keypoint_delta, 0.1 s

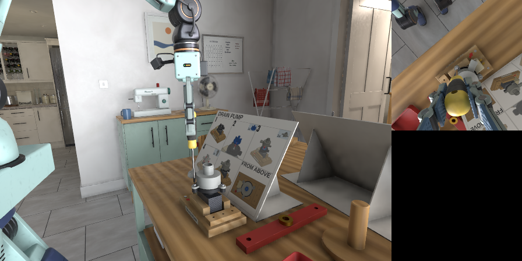R -20 102 574, 0 100 0, -4 0 100, 30. Base. Camera 374, -1 20 98, 100 4 0

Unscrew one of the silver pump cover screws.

R501500502479500513521500487
